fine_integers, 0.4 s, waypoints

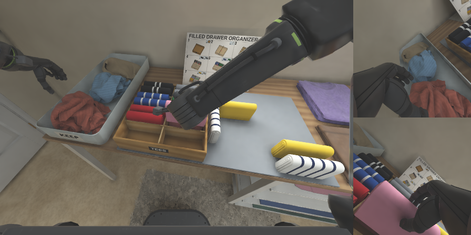R 472 -33 197, 30 -5 -95, 94 -16 30, 33, tips 13 14 105, 18 60 105, 3 60 106, -11 60 102, -23 57 92. L 519 422 261, 0 0 -100, -100 0 0, 63, tips 13 -1 104, 17 -77 105, 3 -77 105, -11 -77 102, -22 -76 91. Base. Head 0 50. Camera 130 2 547, 64 0 -77, 0 -100 0
47250,-3341,19702,22098,18674,2876,3293,1277,1450,10459,1775,5997,10548,329,6009,10559,-1061,6022,10226,-2294,5668,9154,51888,42212,26078,-22202,22194,10,6345,1296,-111,10440,1732,-7727,10517,318,-7705,10542,-1075,-7740,10224,-2212,-7612,9119,0,0,0,6,8792

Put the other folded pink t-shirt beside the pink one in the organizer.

47144,-3374,12981,22049,18698,2924,1837,1252,2940,10166,1754,5299,10416,343,5540,10434,-1042,5804,10169,-2300,5705,9152,51902,42199,26072,-22201,22197,19,6346,1302,-116,10441,1727,-7726,10519,324,-7680,10541,-1071,-7751,10224,-2281,-7903,8995,-3,-2,0,8,8794
